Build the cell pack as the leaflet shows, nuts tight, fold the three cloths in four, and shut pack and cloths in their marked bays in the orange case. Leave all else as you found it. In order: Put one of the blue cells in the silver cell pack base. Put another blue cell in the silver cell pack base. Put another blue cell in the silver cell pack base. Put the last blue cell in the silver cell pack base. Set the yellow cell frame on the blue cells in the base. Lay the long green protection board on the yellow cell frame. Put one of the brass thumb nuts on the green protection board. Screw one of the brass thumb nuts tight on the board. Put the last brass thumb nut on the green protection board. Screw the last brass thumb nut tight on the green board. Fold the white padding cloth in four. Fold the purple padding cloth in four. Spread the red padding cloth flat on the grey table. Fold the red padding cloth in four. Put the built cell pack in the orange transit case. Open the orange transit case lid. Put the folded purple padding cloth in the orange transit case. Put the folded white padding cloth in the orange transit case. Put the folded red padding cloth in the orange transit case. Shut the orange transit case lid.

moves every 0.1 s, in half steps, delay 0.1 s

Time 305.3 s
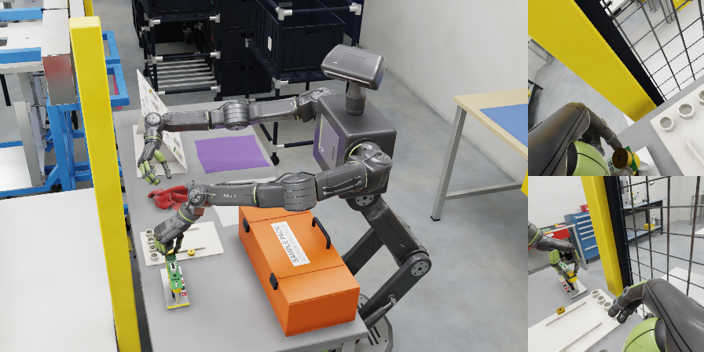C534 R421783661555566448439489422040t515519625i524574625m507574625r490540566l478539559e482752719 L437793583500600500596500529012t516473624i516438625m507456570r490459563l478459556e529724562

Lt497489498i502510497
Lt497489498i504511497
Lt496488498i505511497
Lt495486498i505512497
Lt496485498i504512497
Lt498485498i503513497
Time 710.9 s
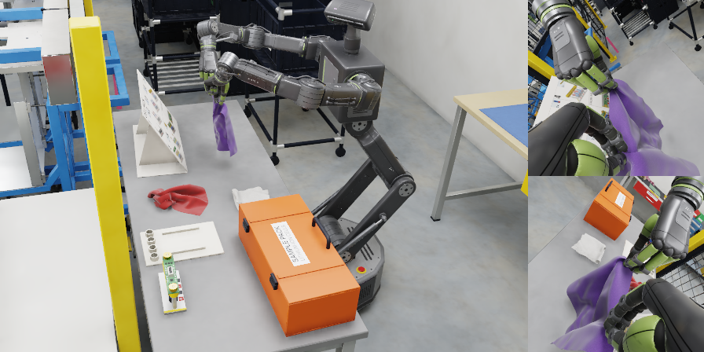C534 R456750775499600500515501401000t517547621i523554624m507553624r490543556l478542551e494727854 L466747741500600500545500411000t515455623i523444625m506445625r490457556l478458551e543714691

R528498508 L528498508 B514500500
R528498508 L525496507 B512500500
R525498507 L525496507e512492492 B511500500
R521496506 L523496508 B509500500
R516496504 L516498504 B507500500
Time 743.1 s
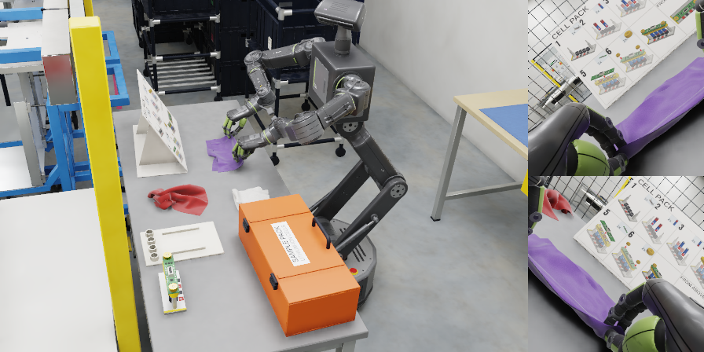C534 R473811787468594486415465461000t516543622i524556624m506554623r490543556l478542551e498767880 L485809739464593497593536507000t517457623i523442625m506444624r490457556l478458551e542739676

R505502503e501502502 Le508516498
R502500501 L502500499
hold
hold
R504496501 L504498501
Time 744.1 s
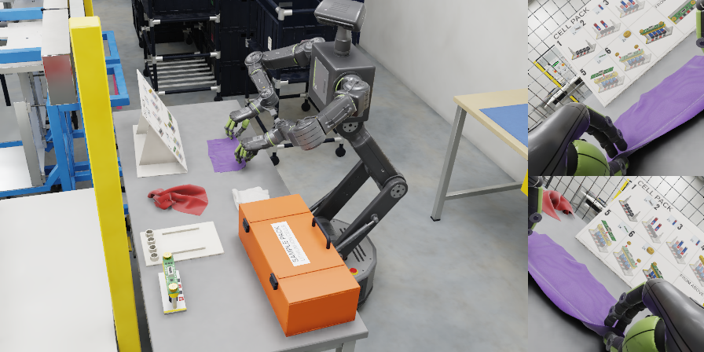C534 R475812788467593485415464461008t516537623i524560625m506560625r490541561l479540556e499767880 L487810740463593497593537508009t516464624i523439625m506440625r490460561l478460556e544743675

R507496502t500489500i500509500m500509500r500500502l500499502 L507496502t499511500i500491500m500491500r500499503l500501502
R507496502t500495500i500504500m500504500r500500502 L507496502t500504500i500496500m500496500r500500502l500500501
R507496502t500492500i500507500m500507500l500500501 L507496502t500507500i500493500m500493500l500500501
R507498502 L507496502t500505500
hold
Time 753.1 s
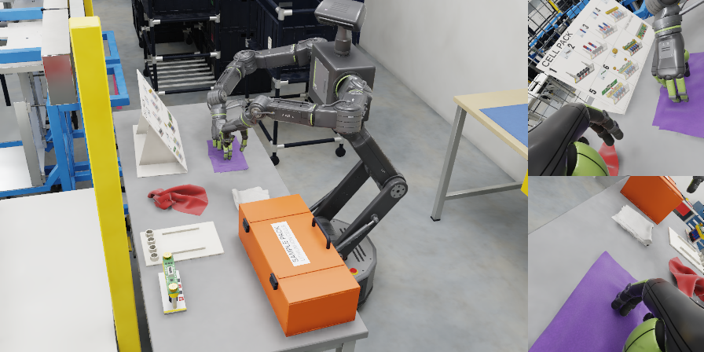C534 R469815760500600499524499403066t515506624i523588625m506587626r490540566l479539559e486755853 L481773705497600502587503450044t515483624i524424625m506423625r490460566l478461559e572721663

R501508504500500500500t500504500i500498500m500498499
Rt501513500i500494500m500494499r500500498l500500498
Rt501522498i499490500m500489498r500500497
R501508504499500498500t501524498i499489500m500489499l501500497
Rt501519497i500490499m500490499r500500497
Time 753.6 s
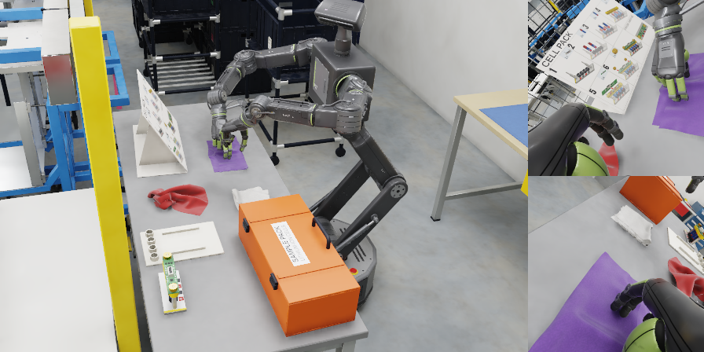C534 R468815760499600499524499403053t515514624i523583625m506582625r490540564l478539558e486755853 L481773705497600501587503450044t515483624i524424625m506423625r490460566l478461559e572721663

Rt500508499i500492499m500493500r500500497l501501498
Rt500501500i500495500m500497500r500500498
Rt499492502i500501501m500503501r500500501l500500501
Rt499484502i501506501m500508501r500501503
Rt499482502i501507500m500509501r500500504
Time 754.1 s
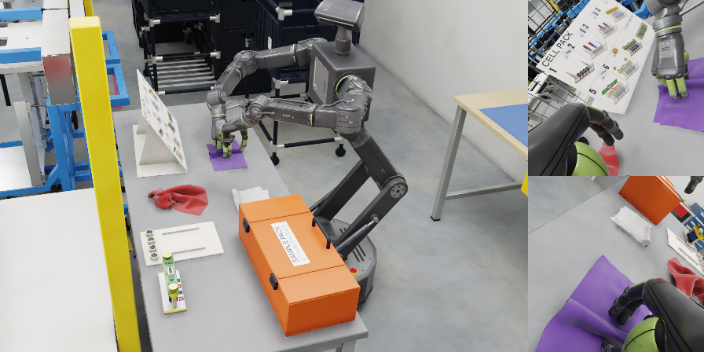C534 R469815760500600498524498403028t516530622i523574625m506572624r490540562l479540556e486756853 L481773705497600502587503450044t515483624i524424625m506423625r490460566l478461559e572721663

Rt500482501i501507500r500500502l500500502
Rt500485501i500505500r500500502
Rt500487500i500502500l500500502
Rt500490500i500499500
Rt501500500i500499500
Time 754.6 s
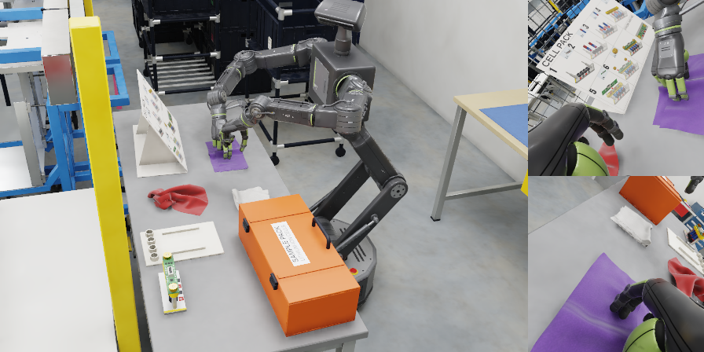C534 R469815759500600498524498403055t515512624i524583625m506581625r490540566l479540558e486755853 L481773705497600502587503450044t515483624i524424625m506423625r490460566l478461559e572721663

R502508506t501513500i500496500m500496500r500500499l500500499
Rt502523498i499492499m500492498r500500497l500500497
Rt502527496i499490499m500490498
Rt502522496i499490499m500491498r500500497l501501498
Rt501509499i500494500m500495500r500500497l501501498
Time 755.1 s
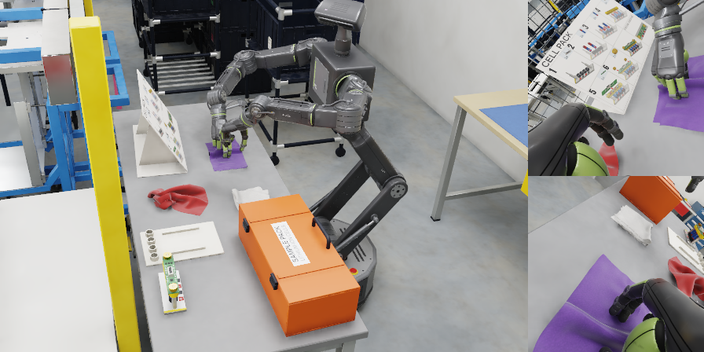C534 R468815760500600499524499403033t516527622i523575625m506574623r490541564l478540557e486755853 L481773705497600501587503450044t515483624i524424625m506423625r490460566l478461559e572721663

Rt500500501r500500498
R502508506t499491503i500501501m500502502r500500501l501499501
Rt499484503i501504501m500506502r500499503l500500502
Rt499483503i501506501m500507502l500500502
Rt499483502i501506501m500506501r500500502l500500502
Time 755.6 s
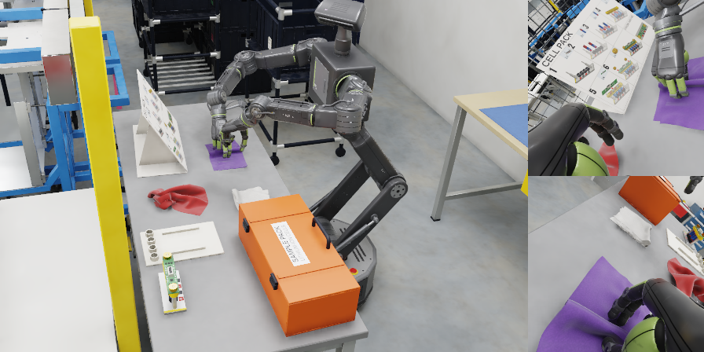C534 R469815759500600497524497403025t516531622i523571625m506571624r490540563l479540556e486756853 L481773705497600501587503450044t515483624i524424625m506423625r490460566l478461559e572721663

Rt499485501i501505500m500505500r500500502l500500502
Rt499486501
R502510508t500488501i500502500l500499501
R502508508t501503500i499498500m500498500l500499501
Rt502515498i499493499m500493499r500501498l500500499
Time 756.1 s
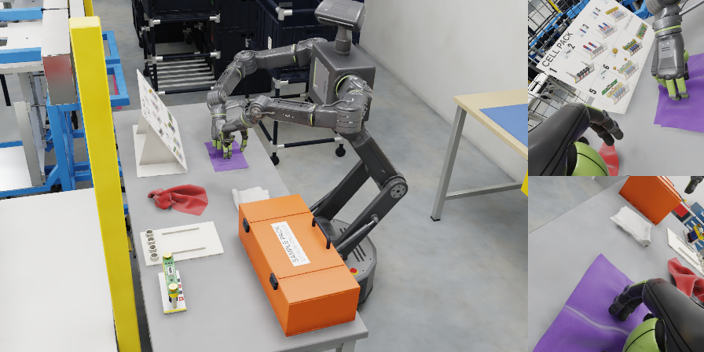C534 R469815759500600498524498403046t514517624i524578625m506578625r491540566l479540559e486755853 L481773705497600502587503450044t515483624i524424625m506423625r490460566l478461559e572721663

Rt502524496i499489499m500490498r500500497l500500497
Rt502522496i499490499m500491498l501500497
Rt501515497i499491499m500493499r500500497l501501498
Rt500503500i500495500r500500497l501501498
R502508506t500498501
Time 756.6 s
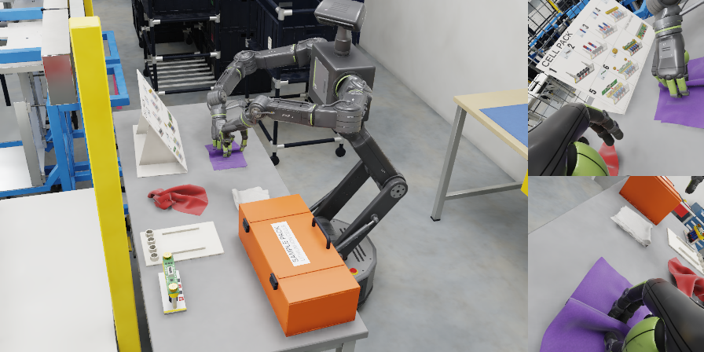C534 R469815760500600498524498403012t516540620i523567624m506567623r491540563l479540556e486756853 L481773705497600502587503450044t515483624i524424625m506423625r490460566l478461559e572721663

Rt499491503i501502501m500502501r500500501l501499501
Rt499485503i501505501m500505502r499501504l500500503
Rt499485503i501506501m500506502r499500504
Rt499485502i501507501r499501503l500499503
Rt499486502i501506501m500504501r500500502l500500502
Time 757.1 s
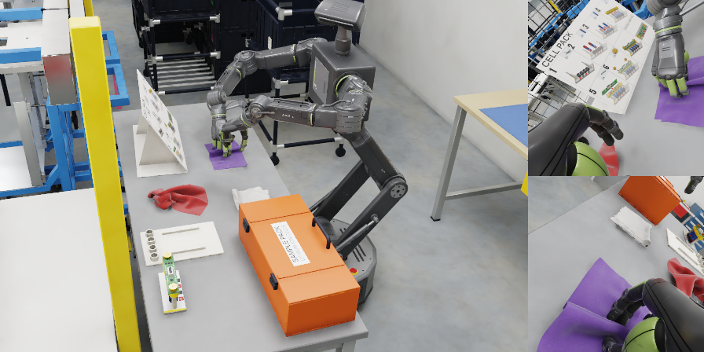C534 R469815760500600498524498403021t515532623i523567624m506569624r490540564l479540557e486756853 L481773705497600501587503450044t515483624i524424625m506423625r490460566l478461559e572721663

Rt500487502i501505501l500499501
Rt500488502
Rt501501501i500499500m500499500
Rt501512498i499494499m500494498r500500498l500500498
R500510508t502521495i499490498m500490497r500500497
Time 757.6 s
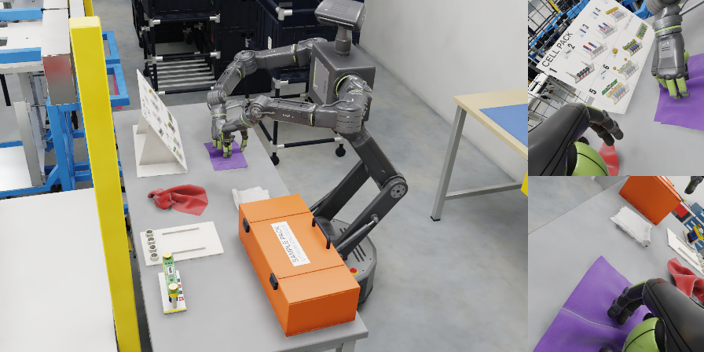C534 R469815759500600498524498403034t515523624i524573625m506572625r490540566l479539559e486755853 L481773705497600502587503450044t515483624i524424625m506423625r490460566l478461559e572721663

R502508506t502521494i499490498m500491497l501500497
Rt502514496i499492499m500493499r500500497l501501497
R503506503t500505499r500500497
Rt499498502i500499501m500499501r500500497l500500498
R502508506t499496503r500500497l500500498
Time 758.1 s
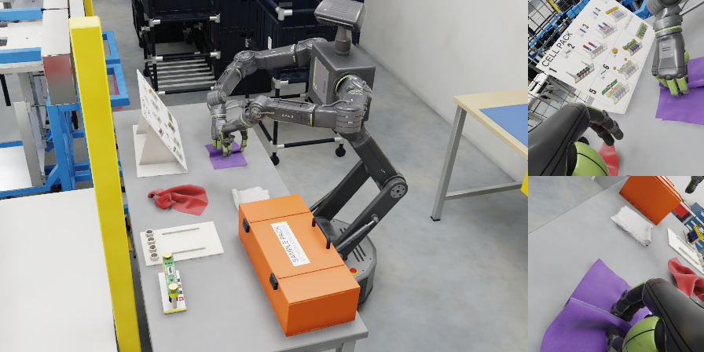C534 R469815760500600498524498403003t517543620i523562624m506561623r490540562l479540555e486756853 L481773705497600502587503450044t515483624i524424625m506423625r490460566l478461559e572721663

Rt499495502m500500501r500500499
Rt499493502i501502501m500502501r500500502l500500502
Rt499489502i501504501m500504501l500500503
Rt499488502i501505501m500505501r500501505l500499503
Rt500488502i501505501m500505501l500500502
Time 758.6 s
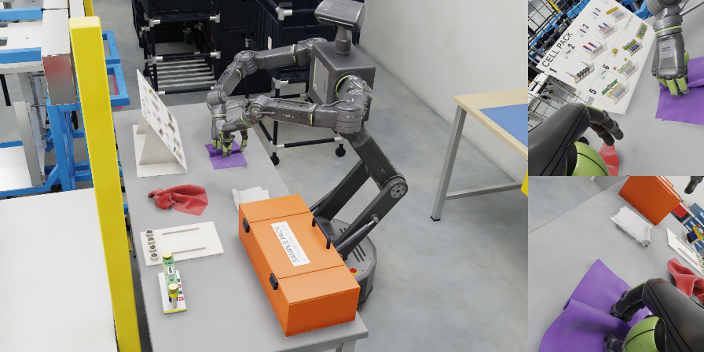C534 R469815759500600498524498403011t515536622i523562624m506563624r490540562l478540556e486756853 L481773705497600501587503450044t515483624i524424625m506423625r490460566l478461559e572721663

Rt500488503i501505502m500504502r500501503l500500502
Rt500499501i500501500m500500501r500500502l501500503
R502510506t501509499i499496500m500495499r500500499l501500500
Rt502517495i499492498m500491497r500500497l501500498
R502508506t502516495i499492498
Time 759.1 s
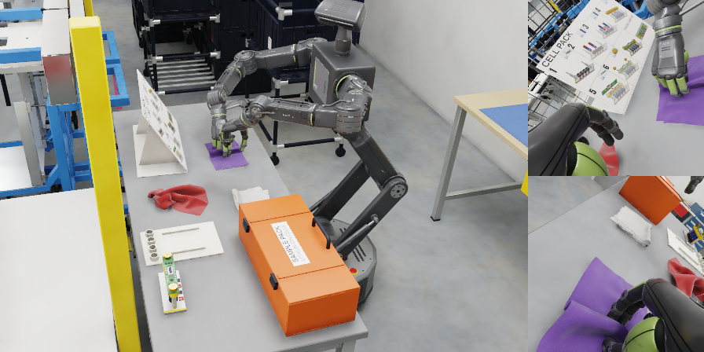C534 R469815760500600498524498403012t515536623i523563625m506563624r490541565l479539558e486756853 L481773705497600501587503450044t515483624i524424625m506423625r490460566l478461559e572721663

Rt501512496i499493498m500494498r500500497l500500498
R502508506t500505498i500496499m500497499r500500497l500500498
Rt501509497i499494498m499495498l500500498
Rt501510496i499493498m499494498r500500497l501501498
Rt501511496l500501498
Rr499501497l500501498
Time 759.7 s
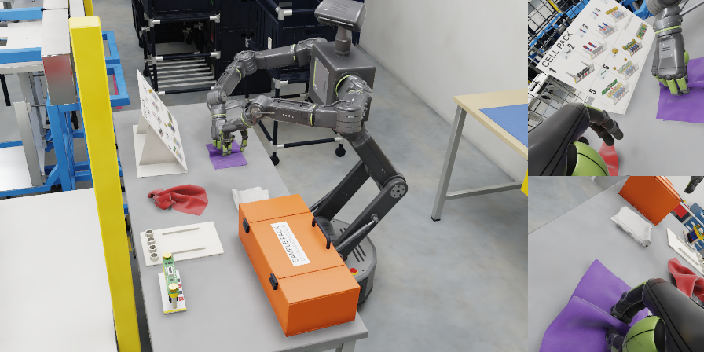C534 R469815760500600498524498403001t516543621i523560624m506559623r491541560l479540554e486756853 L481773705497600501587503450044t515483624i524424625m506423625r490460566l478461559e572721663

Rm500494498l500500498
Ri499492498l500501498
R502510506t502511495r500501498
Rt502512495m500493497
R502508506r500501499
hold
Rr500501500
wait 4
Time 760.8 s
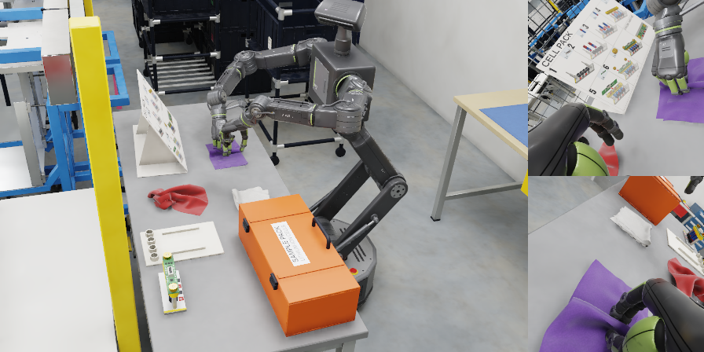C534 R469815759500600498524498403001t516543621i523559624m506558624r490543556l478542551e486756853 L481773705497600501587503450044t515483624i524424625m506423625r490460566l478461559e572721663

hold
R501500504
R502502506
R501496504502500501500
R501488504
R503478503t502513495i499493498
R502472501502500499500
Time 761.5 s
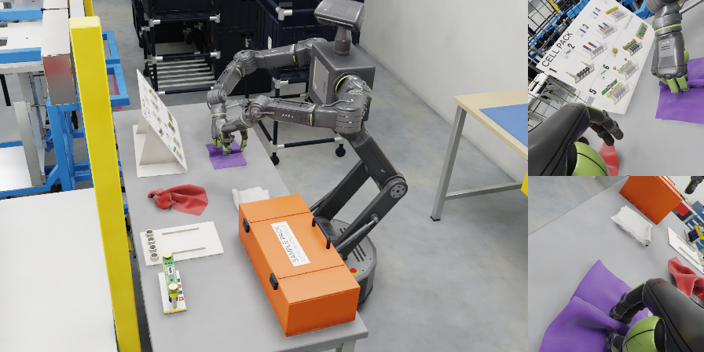C534 R469814760500600499524499403000t516543621i523558624m506558624r490543556l478542551e486755853 L481773705497600502587503450044t515483624i524424625m506423625r490460566l478461559e572721663

R502474501m499493497
R502478501502500501500i499492497
R501484502
R501490502m500492497
hold
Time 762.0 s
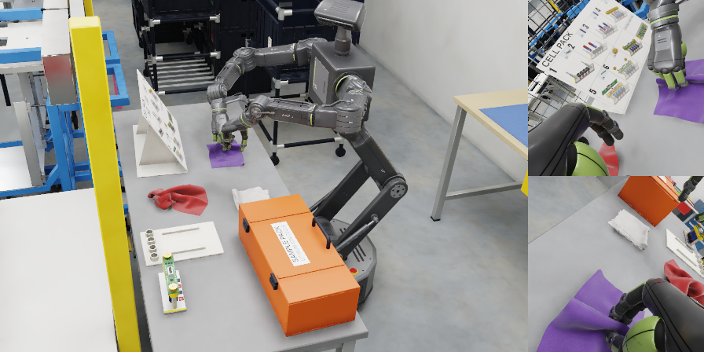C534 R469808760500600501524501403000t515543622i523558624m506558624r490543556l478542551e486752853 L481773705497600502587503450044t515483624i524424625m506423625r490460566l478461559e572721663

hold
Rt502514495
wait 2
R501494504t502514494
R501488504i499491497m499491496
R502480506
R502476508
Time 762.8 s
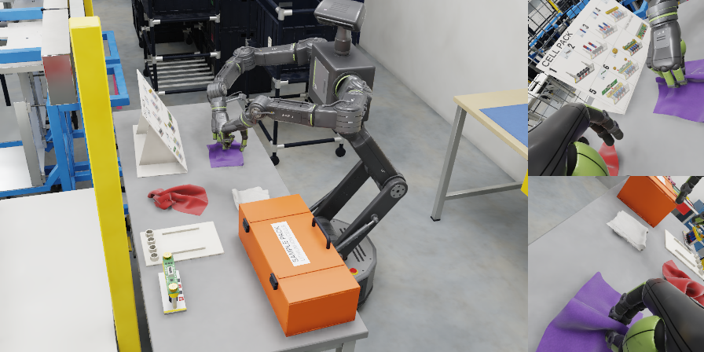C534 R469806760500600501524501403000t516543622i523558625m506558625r490543556l478542551e485751853 L481773705497600502587503450044t515483624i524424625m506423625r490460566l478461559e572721663

R500468508t502515494
R498462509
R498460509e497476505
R500460508
R500458508
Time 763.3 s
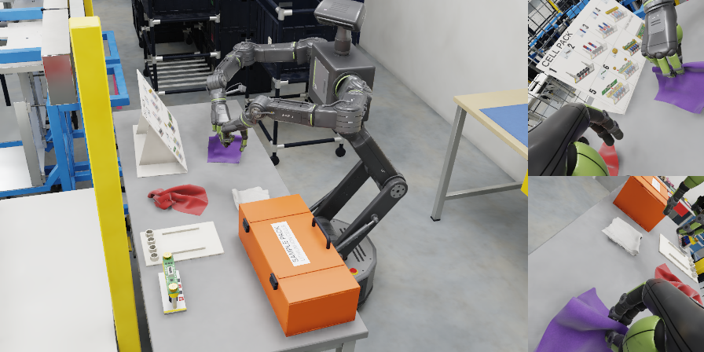C534 R468798762500600501524501403000t516543622i523558625m505558625r490543556l478542551e485747855 L481773705497600502587503450044t515483624i524424625m506423625r490460566l478461559e572721663

R501458510498500499500
R499460511
R499462511
R500466508
R500472506
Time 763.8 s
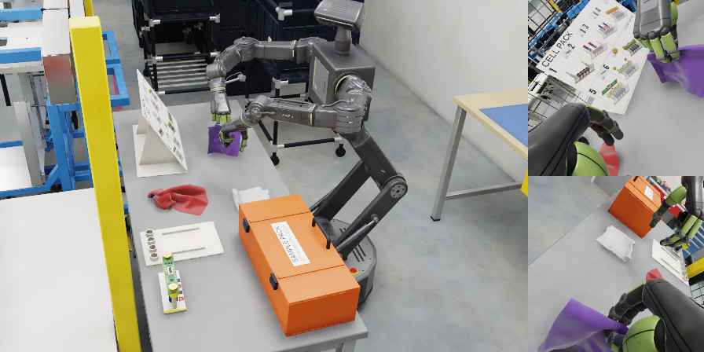C534 R468787764500600500524500403000t516543622i523558625m505558625r490543556l478542551e485742857 L481773705497600501587503450044t515483624i524424625m506423625r490460566l478461559e572721663

R500480506
R499486504
R501492504
hold
hold
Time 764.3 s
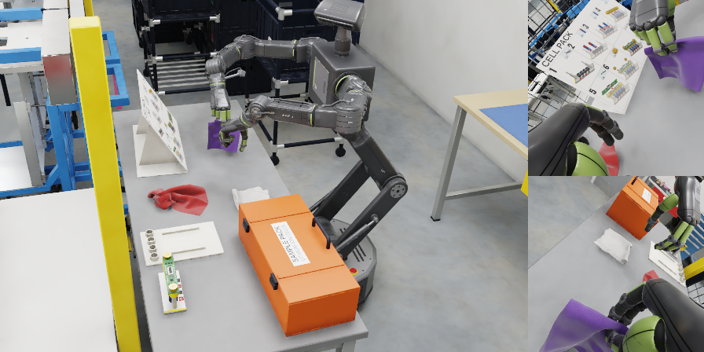C534 R468783765500600500524500403000t516543622i523558625m505558625r490543556l478542551e485740858 L481773705497600502587503450044t515483624i524424625m506423625r490460566l478461559e572721663

hold
hold
hold
hold
hold
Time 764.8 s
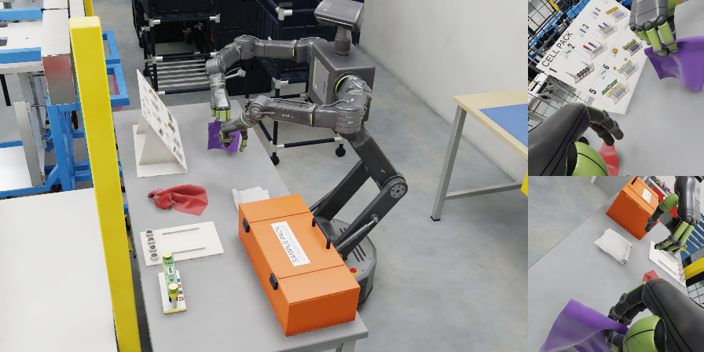C534 R468783765500600500524500403000t516543622i523558625m505558625r490543556l478542551e485740858 L481773705497600502587503450044t515483624i524424625m506423625r490460566l478461559e572721663

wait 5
R502500506
R499502511498500501500
R497504518
R497506524496500499500
R496508528495502497500e506506525
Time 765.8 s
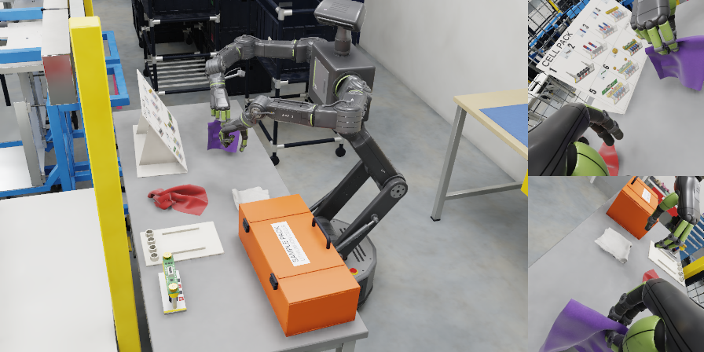C534 R467784766500600499523499403000t516543622i523558625m505558625r490543556l478542551e485741860 L481773705497600502587503450044t515483624i524424625m506423625r490460566l478461559e572721663

R495510531495502497500
R495508531494502500500
R494508529494502500500
R493510531496500499500
R493510531495500497500
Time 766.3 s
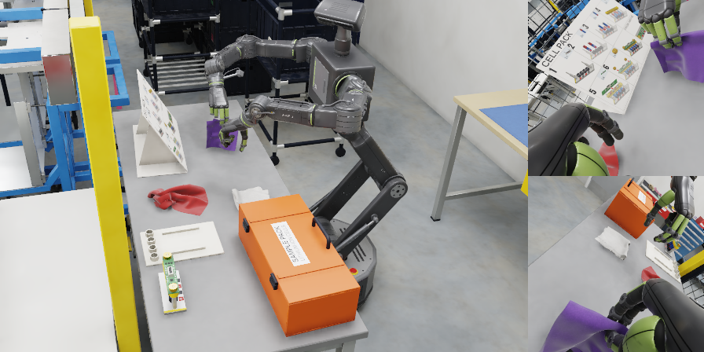C534 R465787774501600494522494403000t516543622i523558625m505558625r490543556l478542551e487744868 L481773705497600502587503450044t515483624i524424625m506423625r490460566l478461559e572721663

R495510531493500498500
R495508531493502498500
R495508531493502498500
R495510531494500500500
R494510529494500500500
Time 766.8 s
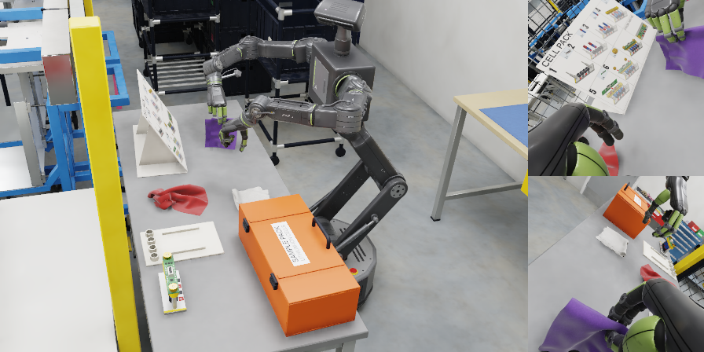C534 R463790781503599488521488403000t516543622i523558625m505558625r490543556l478542551e491748876 L481773705497600502587503450044t515483624i524424625m506423625r490460566l478461559e572721663

R494510529493500498500
R494508529493502498500
R495506525
R497504518498500499500e505500509
R500502513e505498509
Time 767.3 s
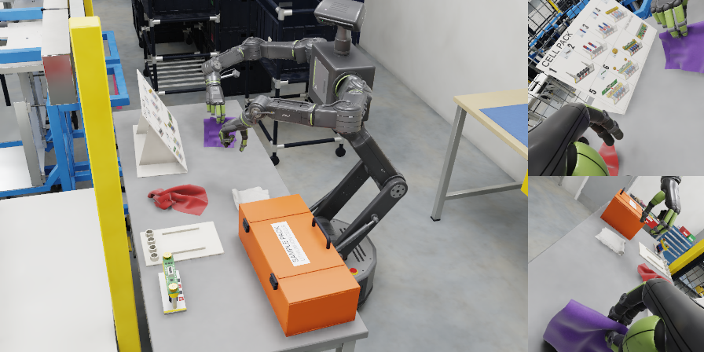C534 R461793789504598483520482404000t516543622i523558625m505558625r490543556l478542551e494751882 L481773705497600501587503450044t515483624i524424625m506423625r490460566l478461559e572721663

R500500506498500501500
hold
hold
hold
hold
R502500506
